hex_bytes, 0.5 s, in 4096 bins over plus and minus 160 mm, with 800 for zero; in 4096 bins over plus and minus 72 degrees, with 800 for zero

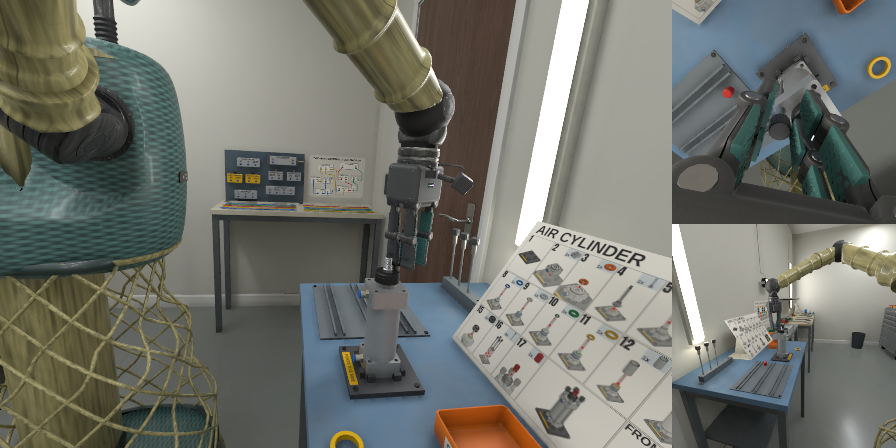R 128 157 492, 0 100 0, -72 0 -69, 24. Base. Camera 376, 1 22 97, 100 -6 0

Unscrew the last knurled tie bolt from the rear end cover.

7FB8097F78017FE807E4D800800800
